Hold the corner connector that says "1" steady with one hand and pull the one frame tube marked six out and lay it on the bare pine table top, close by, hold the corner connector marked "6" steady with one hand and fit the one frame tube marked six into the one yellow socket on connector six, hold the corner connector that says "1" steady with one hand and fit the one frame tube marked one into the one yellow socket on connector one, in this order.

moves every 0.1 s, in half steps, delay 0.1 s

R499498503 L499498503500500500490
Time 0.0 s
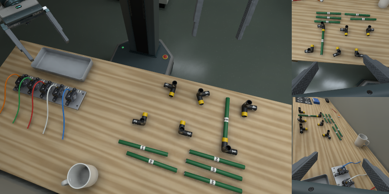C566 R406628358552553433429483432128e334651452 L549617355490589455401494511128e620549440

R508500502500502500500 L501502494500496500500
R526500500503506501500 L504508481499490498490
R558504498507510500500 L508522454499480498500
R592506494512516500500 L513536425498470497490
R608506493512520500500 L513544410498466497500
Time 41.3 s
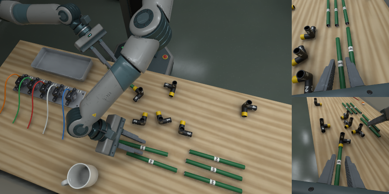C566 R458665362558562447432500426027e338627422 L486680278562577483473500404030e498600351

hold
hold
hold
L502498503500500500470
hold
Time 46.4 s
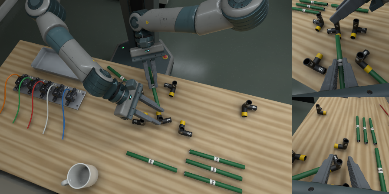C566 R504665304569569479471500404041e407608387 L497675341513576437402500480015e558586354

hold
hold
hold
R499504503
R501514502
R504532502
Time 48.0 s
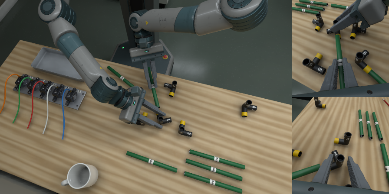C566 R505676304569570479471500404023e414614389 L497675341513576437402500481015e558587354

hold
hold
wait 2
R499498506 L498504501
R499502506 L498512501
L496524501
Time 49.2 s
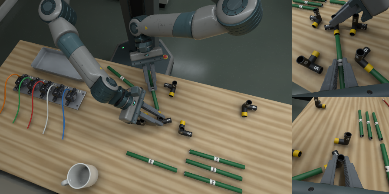C566 R505676304569569479471500404020e414614390 L496682341513576437402500480015e556591354

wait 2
L501498497
L503498493
L503498491
L503498491
L504498488
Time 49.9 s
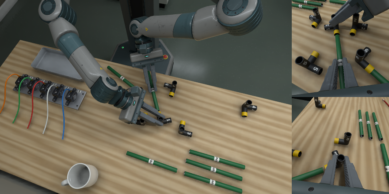C566 R505676304569569479471500404020e414614389 L497682340513576437402500480015e557591354

L503498486
L503498486
L501498487
L502498492
hold
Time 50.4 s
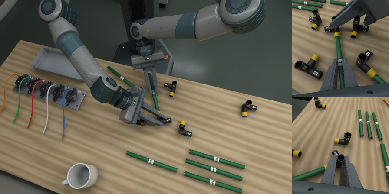C566 R505676304569569479471500404020e414614390 L497682337513576437402500480015e559590355

hold
hold
R497504507 L499498496
R497508509503498501500 L501498490e511508505
L503496486497500499500e515516509
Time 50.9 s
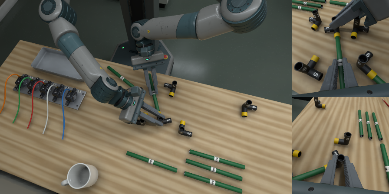C566 R505676304569569479471500404020e414614390 L498682336513577437402500481015e559590355

R496510512 L502496482e517520511
R497510514504498502500 L504496481
R497512517505498504500 L504496481496498501500
R496514519 L502496482494498499500
R494514520507498503500 L505494478
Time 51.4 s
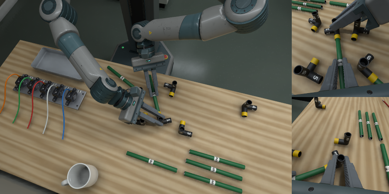C566 R505676304569569479471500404020e415614390 L498682334512577437402500481015e562592356

R495516522 L505494475
R495516522508496504500 L506494470
L506496465
R497516524 L507496460490498499500
L506496462
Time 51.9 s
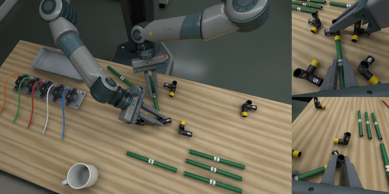C566 R505676304569569478470500405020e415614390 L498682332512577437402500481015e563591357

L507494464
L506494462
hold
R498512523508494504500 L505494475492498498500
R499508520505496504500 L503494483493498500500
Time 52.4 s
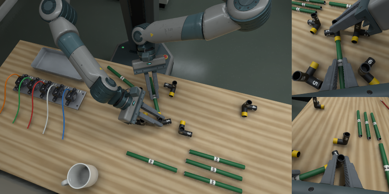C566 R505676303569568477470499405020e415614390 L498682332512577438402500481015e563591357

R500502514 L502496492494498499500
R500500512502496503500 L500496500
R500498512
R499498510501498502500 L501496502
L500496500497498499500
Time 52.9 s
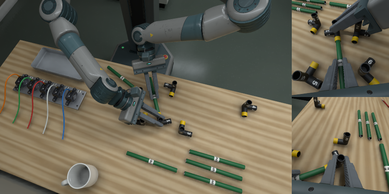C566 R505676303569569479471499404020e415614390 L498682332512577437402500481015e563591357

L500496500
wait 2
R497500507500500500500 L501496502
R499502506 L499496503
R498502504497500499500 L499496506
L499496506500500500500
hold
R498502501
hold
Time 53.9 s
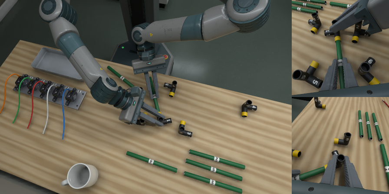C566 R506676303569569479471499404020e415614390 L498682332512577438402500481015e563591357

hold
hold
R498500504498500501500 L499498503497500499500
R497498507501500502516 L500498500497500499512
hold
hold
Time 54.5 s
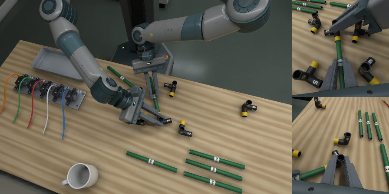C566 R505677304569570479471500404036e415614390 L498682332512577437402500481027e563592357

hold
R499494506 L499496503
R496484505 L498484504
R492470506500500500508 L497470507499500498506
R481446508 L498442511
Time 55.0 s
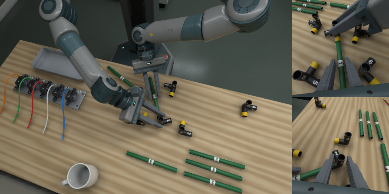C566 R505676304569570479471500404036e414613389 L499681332512577437402500481027e563591357

R468428509500500500514 L502418518500500500522
R447416511 L518398517e538436513
R427416512499500498505 L539394512500500500510
R411426513 L567404504
R403438513 L587422498
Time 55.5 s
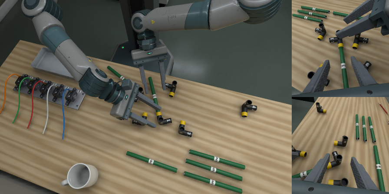C566 R497662305568570479471499404060e397605387 L502665334512576437402500481060e572580361

R416454510 L583444495
R434468510 L567462496
R459482508 L540478500
L519488500
hold
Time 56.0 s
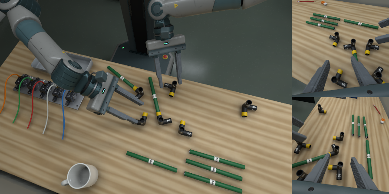C566 R483655306569569479471500404060e385603389 L515656333512576437402500481060e587576371

hold
hold
hold
hold
hold
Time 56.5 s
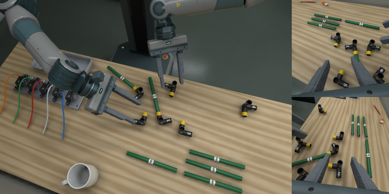C566 R483655306569569479471500404060e385603389 L516655333513576437402500481060e587576371

hold
hold
hold
hold
hold
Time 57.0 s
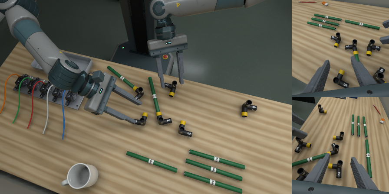C566 R483655306569569479471500404060e385603389 L516655333513576437402500481060e587576371

done
